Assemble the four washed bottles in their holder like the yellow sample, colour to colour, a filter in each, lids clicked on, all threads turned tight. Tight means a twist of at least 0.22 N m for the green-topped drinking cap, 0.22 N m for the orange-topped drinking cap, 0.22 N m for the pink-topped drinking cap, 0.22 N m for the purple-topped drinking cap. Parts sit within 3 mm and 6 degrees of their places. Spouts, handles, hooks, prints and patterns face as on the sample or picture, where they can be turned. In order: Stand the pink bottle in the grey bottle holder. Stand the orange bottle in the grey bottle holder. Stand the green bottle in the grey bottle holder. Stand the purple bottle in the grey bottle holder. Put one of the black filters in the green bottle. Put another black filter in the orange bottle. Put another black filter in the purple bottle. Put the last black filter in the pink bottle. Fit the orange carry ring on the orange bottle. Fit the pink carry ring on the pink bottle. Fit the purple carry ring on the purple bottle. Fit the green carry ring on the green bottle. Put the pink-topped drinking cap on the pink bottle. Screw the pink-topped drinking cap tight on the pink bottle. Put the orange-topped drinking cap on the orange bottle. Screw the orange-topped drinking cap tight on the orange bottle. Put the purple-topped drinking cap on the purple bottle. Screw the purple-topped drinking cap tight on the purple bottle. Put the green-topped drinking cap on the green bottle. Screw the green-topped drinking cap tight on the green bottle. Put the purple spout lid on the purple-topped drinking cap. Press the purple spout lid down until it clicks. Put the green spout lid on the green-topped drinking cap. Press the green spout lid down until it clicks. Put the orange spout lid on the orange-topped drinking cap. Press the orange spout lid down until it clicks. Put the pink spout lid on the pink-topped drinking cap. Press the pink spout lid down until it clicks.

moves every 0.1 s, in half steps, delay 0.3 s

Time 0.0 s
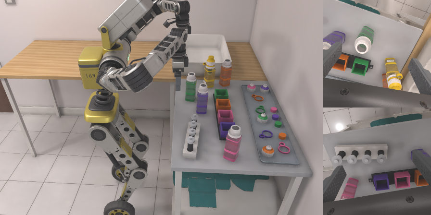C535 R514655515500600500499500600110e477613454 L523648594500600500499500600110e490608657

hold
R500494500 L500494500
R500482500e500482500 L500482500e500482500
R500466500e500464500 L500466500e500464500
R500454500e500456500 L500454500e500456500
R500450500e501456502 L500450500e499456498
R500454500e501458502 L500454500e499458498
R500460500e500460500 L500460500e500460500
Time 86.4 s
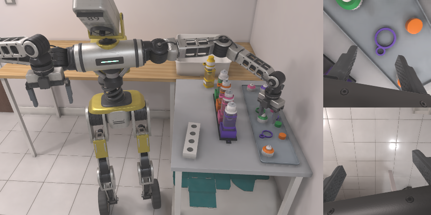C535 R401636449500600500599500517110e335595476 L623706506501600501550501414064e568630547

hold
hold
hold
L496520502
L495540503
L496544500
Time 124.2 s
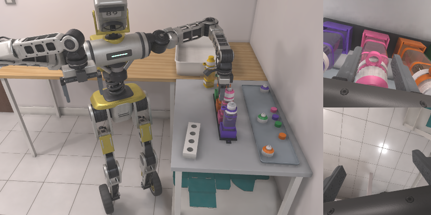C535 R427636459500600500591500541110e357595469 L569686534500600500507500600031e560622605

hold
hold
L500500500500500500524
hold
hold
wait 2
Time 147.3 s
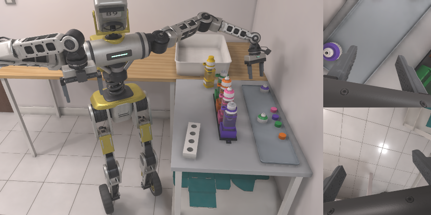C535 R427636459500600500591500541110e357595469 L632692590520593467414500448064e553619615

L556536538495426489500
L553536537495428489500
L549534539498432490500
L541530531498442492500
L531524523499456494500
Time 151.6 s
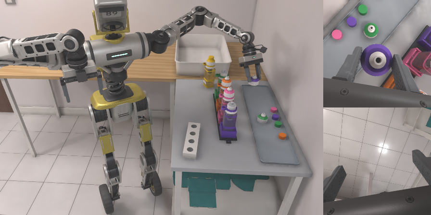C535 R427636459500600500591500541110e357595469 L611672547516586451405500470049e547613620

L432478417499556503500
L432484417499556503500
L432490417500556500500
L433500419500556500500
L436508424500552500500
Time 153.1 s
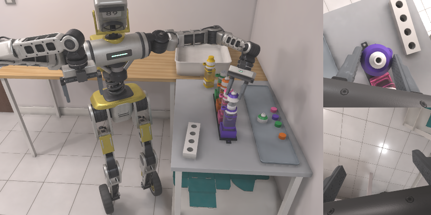C535 R427636459500600500591500541110e357595469 L576670506468586460422500563049e565629593

L500522500
L500506500
hold
hold
L500500500500500500513
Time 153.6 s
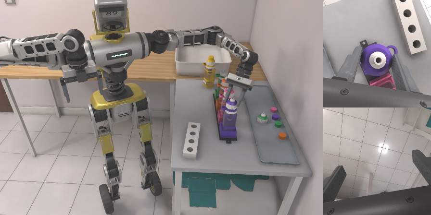C535 R427636459500600500591500541110e357595469 L576678506467586460422500563049e564630594

hold
hold
hold
L500502500508500494500
L501504502523500483500
L501504502534500473500
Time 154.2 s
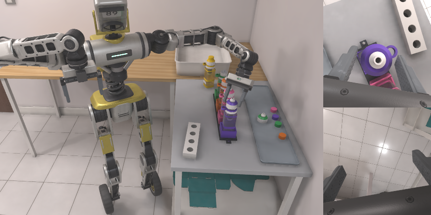C535 R427636459500600500591500541110e357595469 L576678506467586460422500563062e564630594

L504504505541500465500
L506504504541500465500
L504502505536500470500
L503502505526486481500
L501500502512460492500e502500481
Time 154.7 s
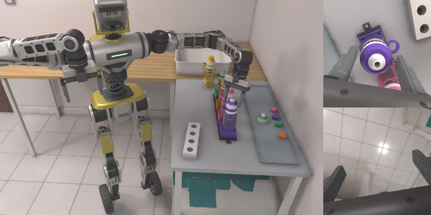C535 R427636459500600500591500541110e357595469 L576679507491599488422500563062e567634583

L501502502504436498500
L500500500500416500500
L500500500500406500500
L500500500500404500500
L500502500500402500500
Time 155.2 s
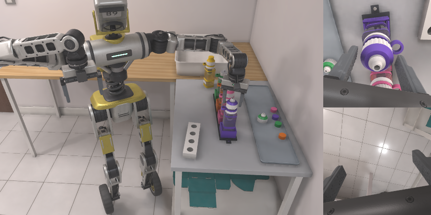C535 R427636459500600500591500541110e357595469 L577679507500600500403500523062e567635578

L500500500500402500500
L500500500500404500500
L500500500499404498500
L500500500499402498500e501492502
L500500500500402500500
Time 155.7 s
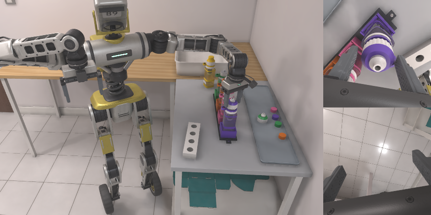C535 R427636459500600500591500541110e357595469 L577679507500600500422500437062e567636578

L500500500500402500500
L500500500500402500500
L499500498500404500500
L500500500500404500500
L500500500500402500500
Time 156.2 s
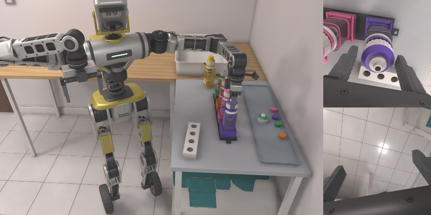C535 R427636459500600500591500541110e357595469 L577679507500600500503500400062e567635578

L500500500500402500500
L500500500500412500500
L500500500500424500500
L500500500500448500479
L500500500500476500500
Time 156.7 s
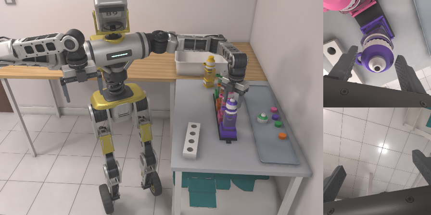C535 R427636459500600500591500541110e357595469 L577679507500600500580500440062e567636578

hold
hold
L500500500500516500500
L500500500500544500500
L500500500500572500490
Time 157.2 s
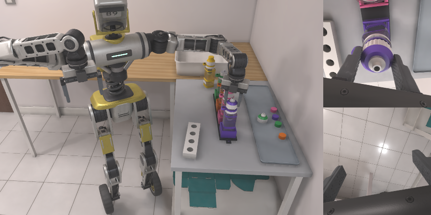C535 R427636459500600500591500541110e357595469 L577679507500600500592500461049e567636578

L500500500500592500500
L500500500500602500500
L500500500500606500500
L500500500500606500500
L500500500500606500500
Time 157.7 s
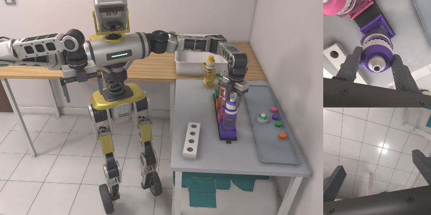C535 R427636459500600500591500541110e357595469 L577679507500600500546500411049e567636578

L500500500500608500500e501492502
L500500500500608500500
L501500502500606500500
L499500503500606500500
L498500501500606500500
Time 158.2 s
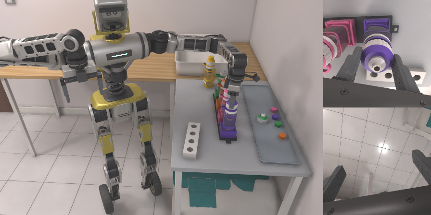C535 R427636459500600500591500541110e357595469 L577679507500600500449500414049e567635578

L500502500502606499500
L500502500503606501500
L501500502503606501500
L501500502500608500500
L501500502500608500500
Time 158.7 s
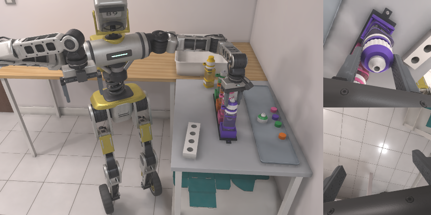C535 R427636459500600500591500541110e357595469 L577679507500600500400500496049e567635578

L501500502502606499500
L500502500502606499500
L500502500502606499500
L501502502500606500500
L501500502500606500500
